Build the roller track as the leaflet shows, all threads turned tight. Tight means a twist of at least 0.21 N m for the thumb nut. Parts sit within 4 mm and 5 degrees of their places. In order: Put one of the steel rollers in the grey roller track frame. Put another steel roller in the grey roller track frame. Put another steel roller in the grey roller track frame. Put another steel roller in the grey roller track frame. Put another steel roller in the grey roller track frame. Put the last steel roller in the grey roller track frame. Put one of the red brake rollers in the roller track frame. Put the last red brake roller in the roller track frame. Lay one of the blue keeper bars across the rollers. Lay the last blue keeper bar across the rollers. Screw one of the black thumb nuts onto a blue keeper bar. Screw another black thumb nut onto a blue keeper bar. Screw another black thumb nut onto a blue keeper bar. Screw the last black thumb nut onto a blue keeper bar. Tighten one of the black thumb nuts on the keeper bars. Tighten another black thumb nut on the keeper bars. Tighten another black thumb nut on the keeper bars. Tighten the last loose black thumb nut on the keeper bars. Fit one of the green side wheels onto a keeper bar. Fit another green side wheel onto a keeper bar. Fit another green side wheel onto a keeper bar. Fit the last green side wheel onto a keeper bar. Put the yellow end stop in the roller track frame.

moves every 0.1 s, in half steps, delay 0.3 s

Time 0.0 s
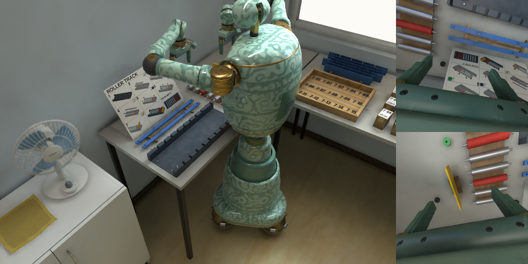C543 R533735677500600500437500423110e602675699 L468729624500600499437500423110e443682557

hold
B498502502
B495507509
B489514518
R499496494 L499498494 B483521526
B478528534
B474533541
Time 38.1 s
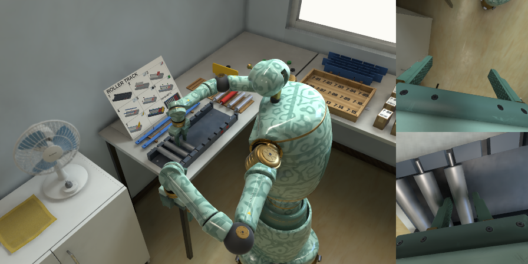C543 R466785540501600499563500578040e520730587 L469759419500600500582500442110e521720370

R551472600500458500500
R560490609500454500500
R561498610500452500500
R560500609500452500500
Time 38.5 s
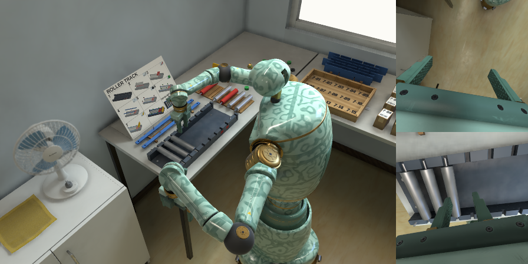C543 R469769546501600499555500583040e524720596 L469759419500600500582500442110e521719370

R560502612501452498500
R558502611501454498500
R560500612501454498500
R561500610501454498500
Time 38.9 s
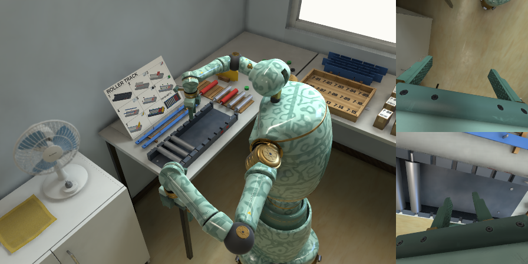C543 R481767569500600499524501597040e540717615 L469759419500600500582500442110e521719370

R561500610501454498500
R560500609501454498500
R560498609500452500500
R558498608500452500500
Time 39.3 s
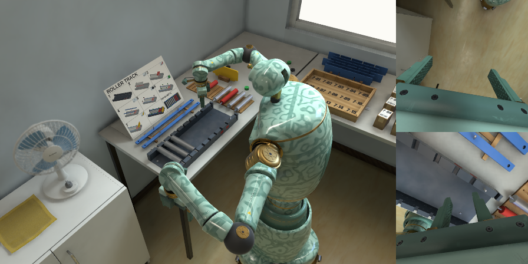C543 R494767592500600500490500600040e559714628 L469759419500600500582500442110e521719370

R558500608501454498500
R558502611501454498500
R556516604501456498500
R550538589501462498500
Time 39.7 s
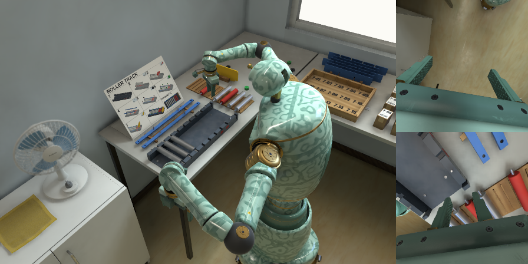C543 R508767618500600500453500588040e578713633 L470759419500600500582500442110e521719370

R535552562501472498500
R520554533501484498500
R506542512
R500520503502498501500
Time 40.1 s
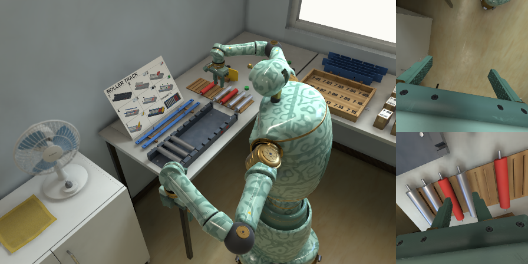C543 R519771640500600500428500570040e591715634 L470759419500600500582500442110e521719370

hold
R501498498
hold
R501508498
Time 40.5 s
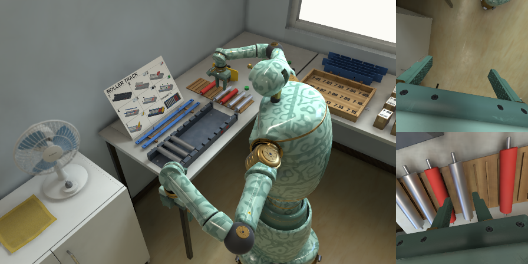C543 R521780644501600500423500564040e592717635 L469759419500600500582500442110e521719370

R501526498500502500500
R501540498
R498546499
R500542500499500502500
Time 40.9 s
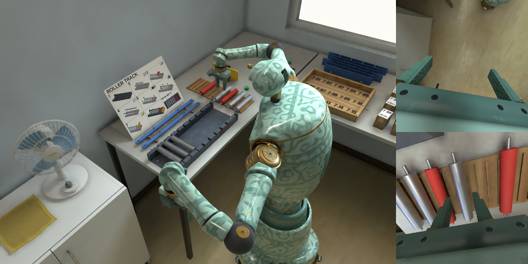C543 R521780644500600501423500564040e593717635 L469759419500600500582500442110e521719370

R501534498
R503522500
hold
hold
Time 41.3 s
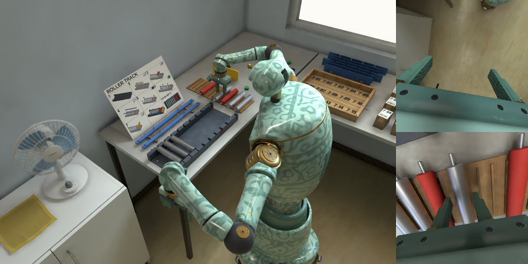C543 R521790644500600500424500565040e591720635 L469759419500600500582500442110e521719370

hold
R500498500500500500460
hold
R501500498
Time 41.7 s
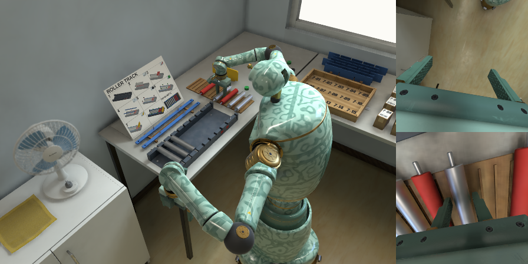C543 R521793644500600500424500565040e591721635 L469759419500600500582500442110e521719370

hold
R501484498
R501456498
R494432488500506500500
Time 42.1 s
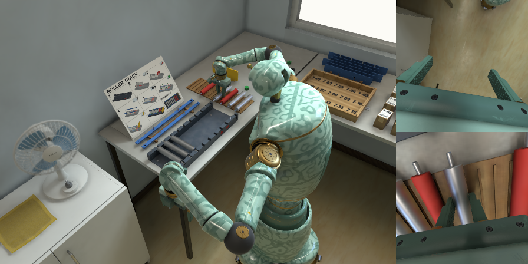C543 R521792644500600500424500565029e591720635 L469759419500600500582500442110e521719370

R483418467500516500500
R468434437500528500500
R452468408500542500500
R445496392500550500500
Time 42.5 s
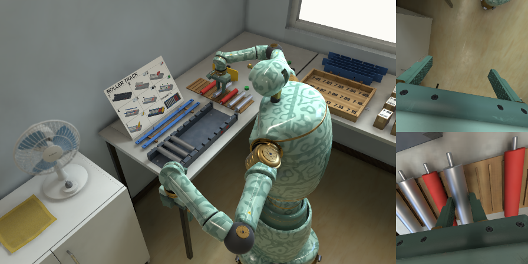C543 R521785643500600500425500566029e592719635 L470759419500600500582500442110e521719370

R443502388500552500500
R444502386500552500500e421500487
R445502384500554500500
R444502386499554502500
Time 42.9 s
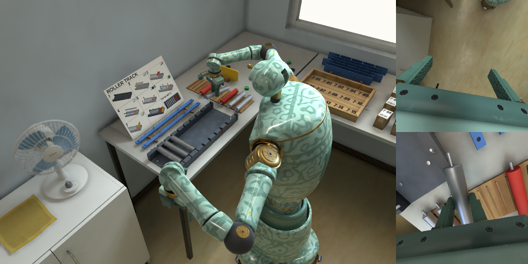C543 R511777623500600500451500587029e584717634 L469759419500600500582500442110e521719370

R442502385499554502500
R444500386499552502500
R444502386500552500500
R444502389500552500500
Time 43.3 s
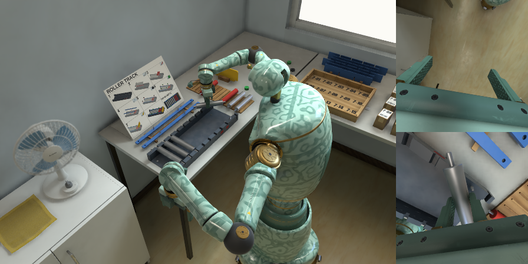C543 R499778599501600500488500599029e566718630 L469759419500600500582500442110e521720370

R444502386499554502500
R446500387499552502500
R448500391500550500500
R454500406500544500500
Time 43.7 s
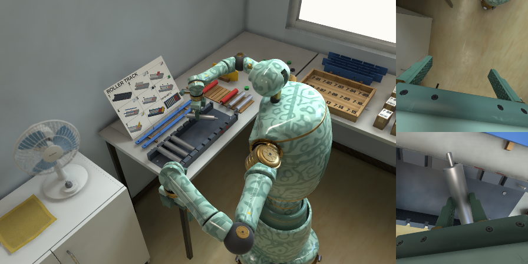C543 R486778575501600500526500597029e546722620 L469759419500600500582500442110e521720370

R463500426499536502500
R477500454500524503500
R491498483
hold
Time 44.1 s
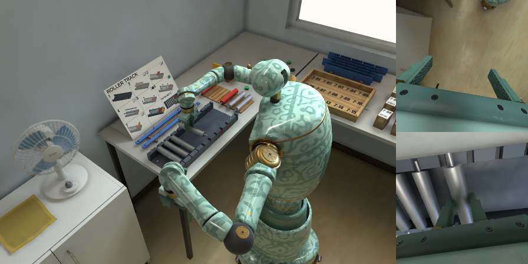C543 R477779555502600500555499584029e530725604 L469759419500600500582500442110e521720370

hold
R500498500
R500502500
R500518500498500499500
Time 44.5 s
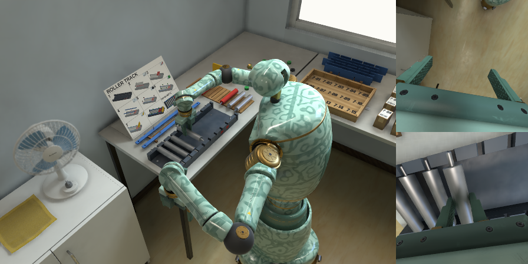C543 R474779549501600500563500578029e526726599 L469759419500600500582500442110e521720370

R500536500
R503538500
R503530500
R503520500
